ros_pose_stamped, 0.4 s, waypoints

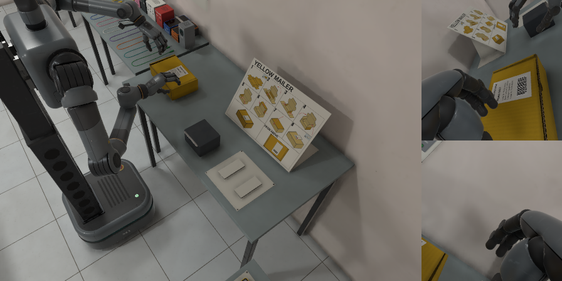R 459 -97 142, 74 -2 -68, 67 -2 74, 49, tips 17 14 123, 27 80 124, 6 80 124, -16 80 121. L 522 169 147, 8 -15 -99, -44 88 -17, 51, tips 17 -13 124, 27 -81 125, 6 -80 125, -16 -80 121. Base. Camera -13 -1083 1125, 35 50 -79, 83 -56 1
right_pose: {position: {x: 0.4585, y: -0.0972, z: 0.1424}, orientation: {x: 0.657, y: 0.637, z: 0.281, w: 0.289}}
right_gripper: {position: 0.0493}
right_thumb: {thumb_x: 0.0169, thumb_y: 0.0141, thumb_z: 0.1231}
right_index: {index_x: 0.0266, index_y: 0.0798, index_z: 0.1243}
right_middle: {middle_x: 0.0056, middle_y: 0.0800, middle_z: 0.1244}
right_ring: {ring_x: -0.0156, ring_y: 0.0802, ring_z: 0.1210}
left_pose: {position: {x: 0.5222, y: 0.1685, z: 0.1465}, orientation: {x: -0.231, y: 0.969, z: -0.081, w: 0.021}}
left_gripper: {position: 0.0508}
left_thumb: {thumb_x: 0.0170, thumb_y: -0.0132, thumb_z: 0.1239}
left_index: {index_x: 0.0266, index_y: -0.0805, index_z: 0.1247}
left_middle: {middle_x: 0.0056, middle_y: -0.0804, middle_z: 0.1248}
left_ring: {ring_x: -0.0156, ring_y: -0.0802, ring_z: 0.1215}
base: {forward: 0.0000, left: 0.0000, turn_left: 0.000}

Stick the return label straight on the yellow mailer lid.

right_pose: {position: {x: 0.4584, y: -0.0971, z: 0.1423}, orientation: {x: 0.657, y: 0.637, z: 0.281, w: 0.289}}
right_thumb: {thumb_x: 0.0170, thumb_y: 0.0138, thumb_z: 0.1231}
right_index: {index_x: 0.0270, index_y: 0.0800, index_z: 0.1244}
right_middle: {middle_x: 0.0056, middle_y: 0.0801, middle_z: 0.1244}
right_ring: {ring_x: -0.0160, ring_y: 0.0803, ring_z: 0.1210}
left_pose: {position: {x: 0.5306, y: 0.2522, z: 0.1611}, orientation: {x: -0.320, y: 0.939, z: -0.118, w: 0.033}}
left_gripper: {position: 0.0595}
left_thumb: {thumb_x: 0.0170, thumb_y: -0.0087, thumb_z: 0.1239}
left_index: {index_x: 0.0267, index_y: -0.0851, index_z: 0.1247}
left_middle: {middle_x: 0.0056, middle_y: -0.0850, middle_z: 0.1248}
left_ring: {ring_x: -0.0156, ring_y: -0.0847, ring_z: 0.1215}
